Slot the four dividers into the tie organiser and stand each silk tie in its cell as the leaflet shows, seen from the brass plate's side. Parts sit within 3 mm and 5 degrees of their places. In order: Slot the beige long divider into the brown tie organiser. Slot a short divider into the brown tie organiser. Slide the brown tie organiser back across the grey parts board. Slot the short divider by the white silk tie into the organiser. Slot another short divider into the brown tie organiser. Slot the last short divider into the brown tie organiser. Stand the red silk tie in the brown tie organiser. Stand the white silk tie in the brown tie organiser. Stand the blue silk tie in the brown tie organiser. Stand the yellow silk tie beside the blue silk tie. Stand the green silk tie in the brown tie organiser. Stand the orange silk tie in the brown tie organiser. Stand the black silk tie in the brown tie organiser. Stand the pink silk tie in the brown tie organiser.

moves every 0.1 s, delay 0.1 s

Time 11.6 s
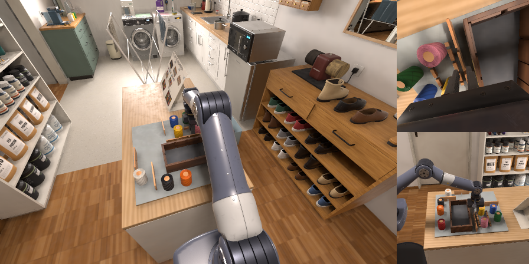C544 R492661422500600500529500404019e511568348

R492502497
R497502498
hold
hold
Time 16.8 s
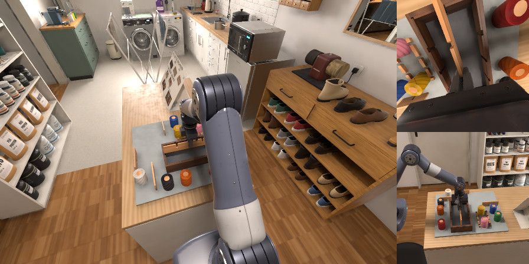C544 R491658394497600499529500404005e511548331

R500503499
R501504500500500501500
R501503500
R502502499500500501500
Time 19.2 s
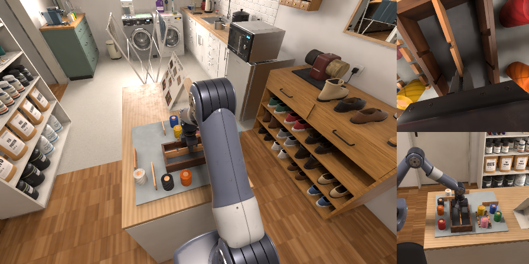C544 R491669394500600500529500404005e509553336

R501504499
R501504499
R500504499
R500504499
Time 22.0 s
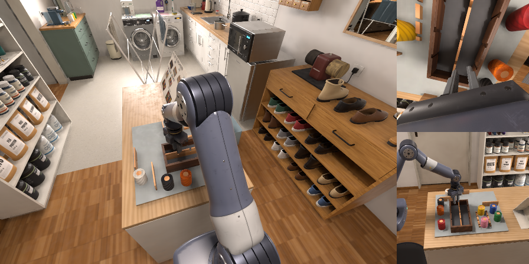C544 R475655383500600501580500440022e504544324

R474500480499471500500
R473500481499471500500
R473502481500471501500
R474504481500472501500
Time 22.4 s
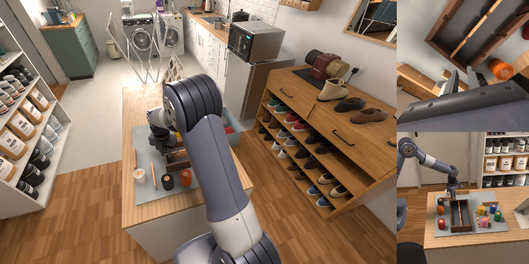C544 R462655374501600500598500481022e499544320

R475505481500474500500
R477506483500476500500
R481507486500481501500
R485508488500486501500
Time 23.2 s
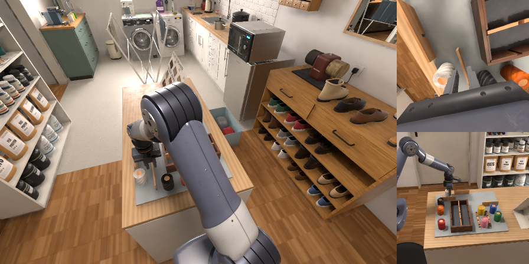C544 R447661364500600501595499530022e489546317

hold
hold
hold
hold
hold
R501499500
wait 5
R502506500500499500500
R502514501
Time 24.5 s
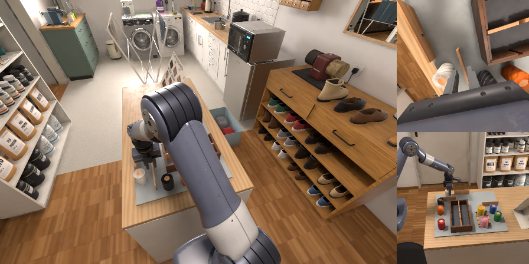C544 R447661364500600501596500530022e489547317

R501518500
R501518500
R502517499
R501516500
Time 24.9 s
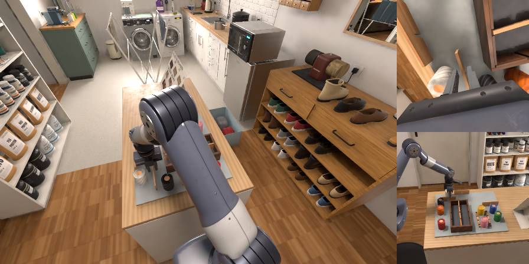C544 R448669364500600500595500530022e486550320

R501512500
R501509499
hold
hold
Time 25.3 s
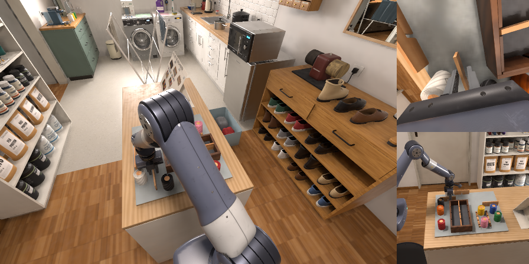C544 R448675364500600501595500530022e485553322

R501499500
R501499500500500500478
hold
hold
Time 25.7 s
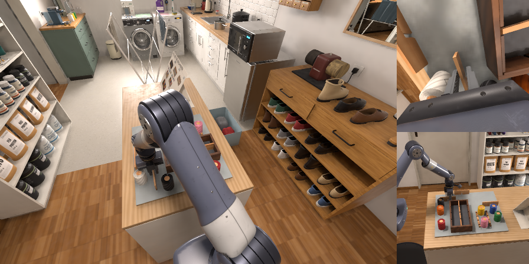C544 R448675364500600500595499530015e484554323

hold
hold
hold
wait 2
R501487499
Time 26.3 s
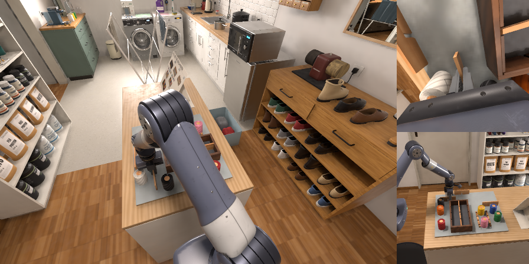C544 R448675364500600500595499530005e484554323

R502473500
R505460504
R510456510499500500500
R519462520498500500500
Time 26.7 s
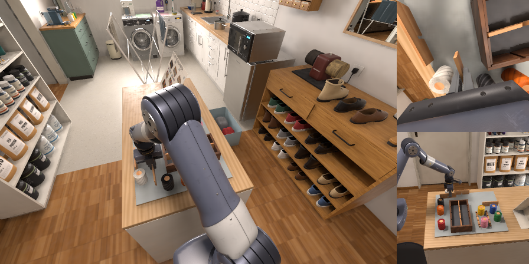C544 R449662366500600501595500530006e488548319

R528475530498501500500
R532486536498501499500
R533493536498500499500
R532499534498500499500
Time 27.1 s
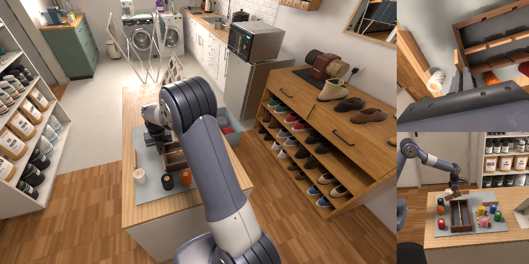C544 R460652379500600497596501529005e496545322

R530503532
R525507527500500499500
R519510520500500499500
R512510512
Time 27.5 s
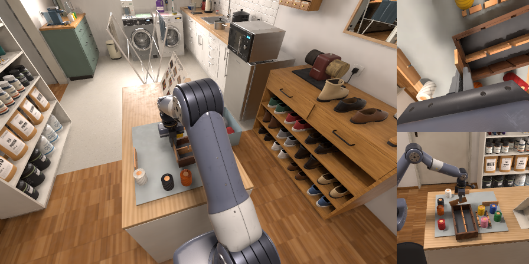C544 R471654390501600495596501529005e501550330

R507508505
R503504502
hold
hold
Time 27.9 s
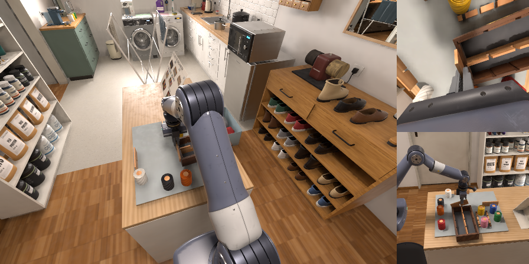C544 R474657394501600494596501529005e502553334

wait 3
R495503498
R488503495500500499500
R478504490497500499500
R474503485494500498500
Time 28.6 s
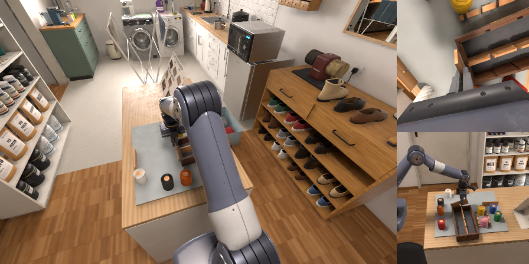C544 R472657394502600494596500529005e500554333

R474507482491500498500
R476512482488500497500
R478515482487500497500
R479516482488500497500
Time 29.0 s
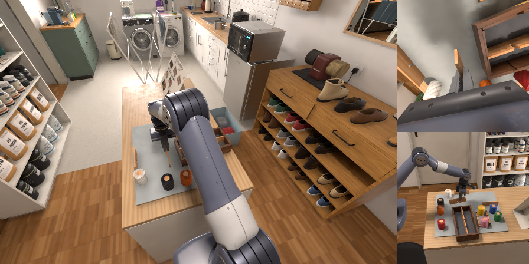C544 R460661387506598481596500529005e493561335

R480516483489501497500
R480514485491501497500
R481510488494500499500
R484506491496500500500
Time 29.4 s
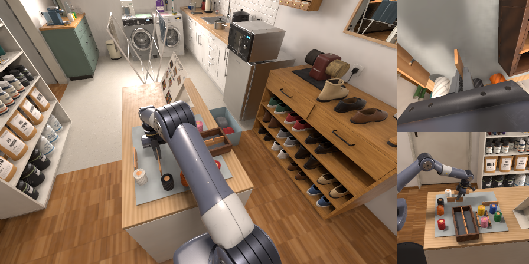C544 R451668379511593465596499528005e485573339

R490502494498500500500
R494501496
R497499498
hold
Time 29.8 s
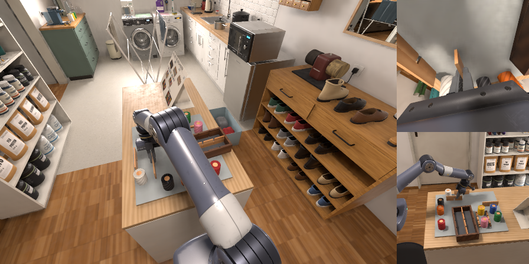C544 R445670377512592461596500529005e482577339

hold
hold
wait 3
R502501500
R501503500
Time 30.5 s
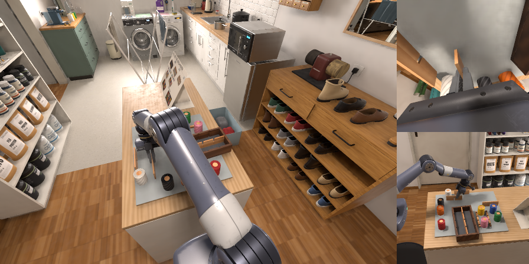C544 R445670377511592461596500529005e481577339

R501504499
R501504499501500500500
R501504499
R501504499
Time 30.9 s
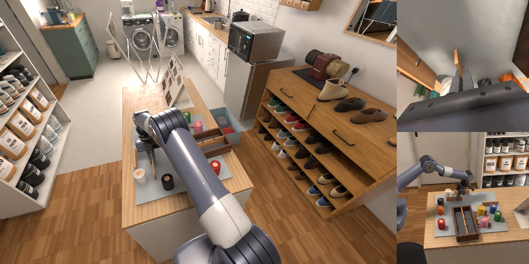C544 R445672377512592462596500529005e481578339

R501499500
R501499499
hold
hold
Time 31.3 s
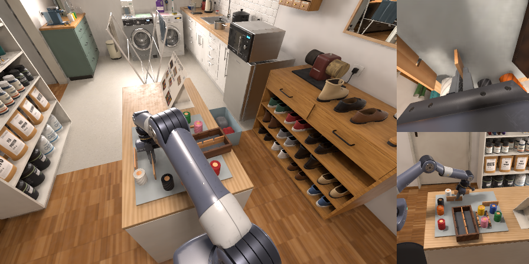C544 R445672377511592462596500529005e481578339

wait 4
R501501499
R501502499
hold
R502503499
hold
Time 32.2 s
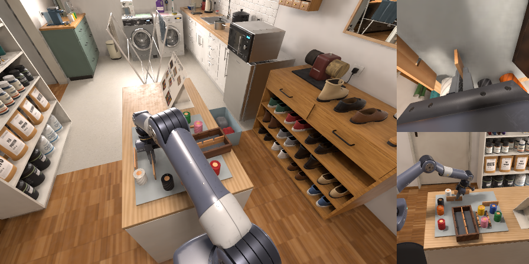C544 R444672377511592463596500529005e481577339

hold
R501499499
hold
R501500500500500500500
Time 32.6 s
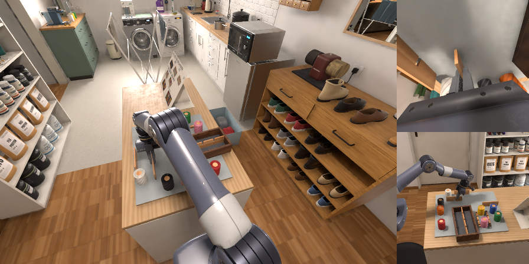C544 R445672377511592462596500529005e481577339

hold
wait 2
R501499499500500500517
hold
hold
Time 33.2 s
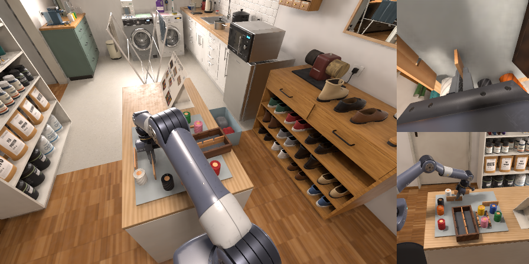C544 R445672377512592463596500529009e481577339

hold
hold
hold
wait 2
R501487500
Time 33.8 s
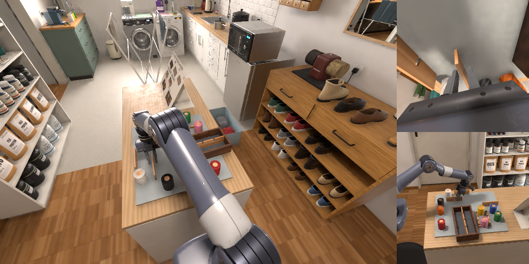C544 R445672377512592462596500529022e481577339

R504475500500500501510
R515468504505499502500
R528470509510498503500
R539478513513498505500
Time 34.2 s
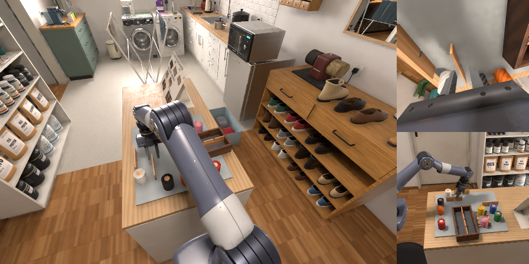C544 R449662378510594467595500530032e484570337

R546489515516497506500
R546496515516497505500
R541499513514497504500
R534502511511498503500
